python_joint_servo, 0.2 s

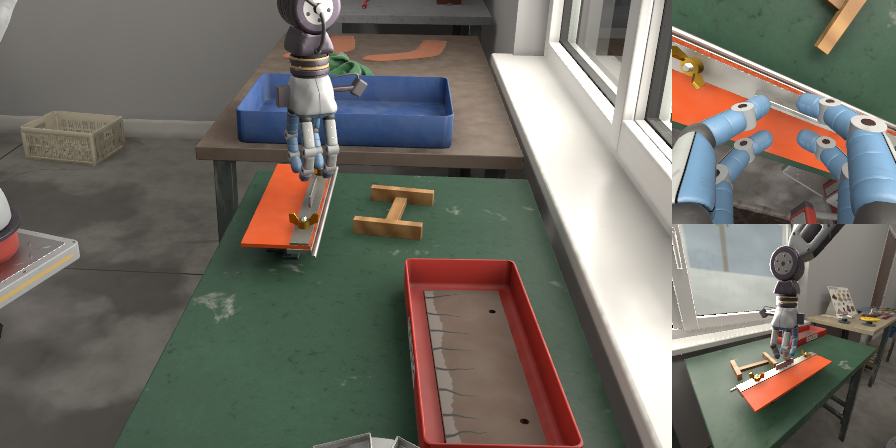R joints 45 29 108 0 42 93, 672 -372 102, 0 -1 -100, -74 -67 1, 22, tips 18 -19 146, 18 19 147, -18 19 147, -18 -19 147. Torso joints 350. Base. Camera -381 -846 532, 84 34 -42, 38 -92 0
arm.servo_j([0.785, 0.503, 1.894, -0.008, 0.741, 1.624])
arm.gripper.move(0.022)
arm.move_thumb(0.018, -0.019, 0.146)
arm.move_index(0.018, 0.019, 0.147)
arm.move_middle(-0.018, 0.019, 0.147)
arm.move_ring(-0.018, -0.019, 0.147)
torso.move(0.350)
base.move(0.000, 0.000, 0.000)

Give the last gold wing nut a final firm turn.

arm.servo_j([0.704, 0.552, 1.804, 0.005, 0.782, 1.452])
arm.move_thumb(0.018, -0.020, 0.147)
arm.move_middle(-0.018, 0.020, 0.146)
